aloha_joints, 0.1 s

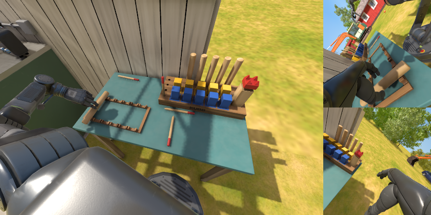R joints 67 87 -39 126 83 -67 26, 416 -331 334, 17 5 -98, 95 25 18, 96, tips 15 -12 123, 23 106 124, 6 106 125, -10 40 67, -21 39 60. L joints -33 66 38 60 122 -93 -126, 238 621 57, 30 -11 -95, -25 95 -19, 44, tips 15 -17 124, 24 -76 125, 6 -76 125, -10 -40 66, -21 -39 59. Torso joints 261. Base. Head 31 50. Camera 88 40 601, 50 32 -80, 51 -86 -3
[-0.577, 1.147, 0.660, 1.042, 2.133, -1.618, -2.206, 0.46, 0.015, -0.017, 0.124, 0.024, -0.076, 0.125, 0.006, -0.076, 0.125, -0.010, -0.040, 0.066, -0.021, -0.039, 0.059, 1.164, 1.525, -0.681, 2.198, 1.457, -1.169, 0.461, 1.00, 0.015, -0.012, 0.123, 0.023, 0.106, 0.124, 0.006, 0.106, 0.125, -0.010, 0.040, 0.067, -0.021, 0.039, 0.060, 0.261, 0.000, 0.000, 0.000, 0.534, 0.876]

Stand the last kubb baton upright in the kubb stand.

[-0.516, 1.139, 0.579, 1.013, 2.126, -1.596, -2.233, 0.46, 0.015, -0.018, 0.124, 0.024, -0.076, 0.125, 0.006, -0.076, 0.125, -0.010, -0.040, 0.065, -0.021, -0.039, 0.059, 1.164, 1.525, -0.681, 2.198, 1.457, -1.169, 0.461, 1.00, 0.015, -0.012, 0.123, 0.023, 0.106, 0.124, 0.005, 0.106, 0.125, -0.010, 0.040, 0.067, -0.021, 0.039, 0.060, 0.261, 0.000, 0.000, 0.000, 0.533, 0.876]
